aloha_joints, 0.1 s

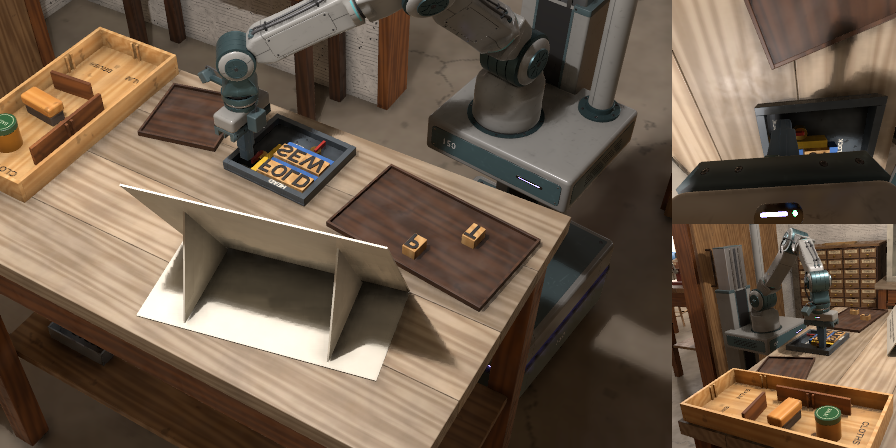R joints 6 41 -36 82 25 65 39, 570 -277 31, 0 0 -100, -100 -8 0, 0. Torso joints 371. Camera 1512 742 1224, -54 -45 -71, -63 77 -2
[0.104, 0.708, -0.629, 1.437, 0.438, 1.137, 0.687, 0.00, 0.371]

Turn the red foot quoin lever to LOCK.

[0.088, 0.665, -0.643, 1.446, 0.417, 1.168, 0.699, 0.01, 0.371]
